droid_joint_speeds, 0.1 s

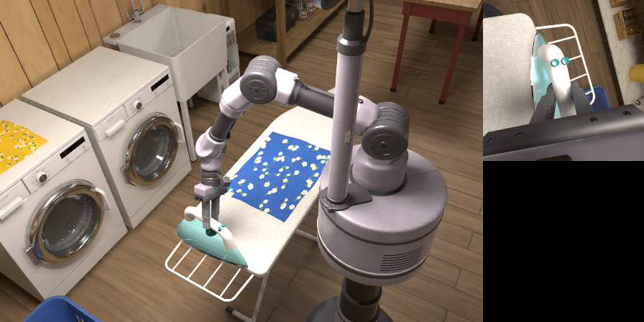R joints -61 63 89 -125 -43 -6, 175 488 1006, -38 19 -91, -58 72 39, 29. Torso joints 385. Camera -761 487 2137, 72 -10 -68, -21 -97 -8

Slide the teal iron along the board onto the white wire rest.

[-0.23, 0.11, -0.30, -0.21, -0.24, 0.26, 1.00, 0.000]
